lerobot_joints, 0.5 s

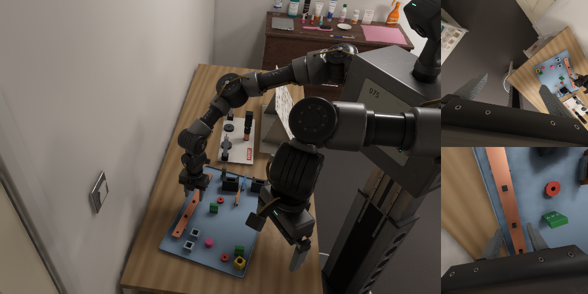R joints 63 37 -100 59 -56 -5 70, 537 -397 843, 0 0 -100, -68 73 0, 50. L joints 127 9 -128 70 -75 45 145, 608 177 1339, 0 0 -100, 0 -100 0, 110. Torso joints 926. Base. Camera 929 482 1952, -37 -65 -66, -89 46 5
{"right_j1.pos": 63.0, "right_j2.pos": 36.7, "right_j3.pos": -100.3, "right_j4.pos": 59.2, "right_j5.pos": -56.2, "right_j6.pos": -5.2, "right_j7.pos": 69.7, "right_grip.pos": 46, "left_j1.pos": 127.2, "left_j2.pos": 8.7, "left_j3.pos": -127.6, "left_j4.pos": 70.4, "left_j5.pos": -74.6, "left_j6.pos": 44.6, "left_j7.pos": 145.4, "left_grip.pos": 100, "t1.pos": 925.8, "forward.pos": 0.0, "left.pos": 0.0, "turn_left.pos": 0.0}

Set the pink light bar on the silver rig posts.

{"right_j1.pos": 62.4, "right_j2.pos": 36.1, "right_j3.pos": -100.4, "right_j4.pos": 57.7, "right_j5.pos": -55.4, "right_j6.pos": -5.0, "right_j7.pos": 69.1, "right_grip.pos": 46, "left_j1.pos": 127.2, "left_j2.pos": 8.6, "left_j3.pos": -127.7, "left_j4.pos": 70.4, "left_j5.pos": -74.6, "left_j6.pos": 44.6, "left_j7.pos": 145.3, "left_grip.pos": 100, "t1.pos": 925.8, "forward.pos": 0.0, "left.pos": -0.1, "turn_left.pos": 0.0}
